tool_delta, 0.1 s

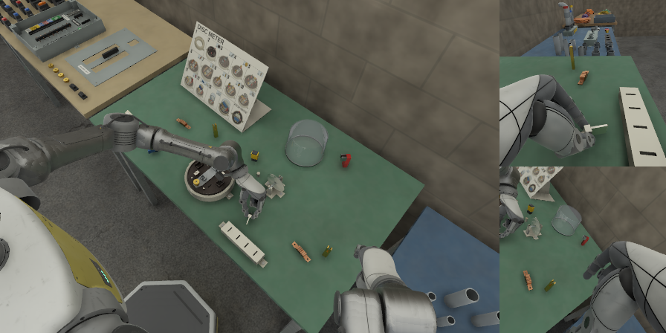R 252 732 170, -1 100 0, 23 0 97, 54, tips 11 2 134, 16 99 135, 7 47 80, -11 43 71. L 7 1002 438, -12 86 -50, -95 5 32, 0, tips 17 -39 135, 17 -63 135, 7 -47 71, -11 -46 62. Base. Camera 1044, 0 84 54, 100 -1 0

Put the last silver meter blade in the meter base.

R500500500500500500501t500500500i500500500m500500500r500500499 L510502491497483505500t500492498i501507498m500500500r500501501 B500500500
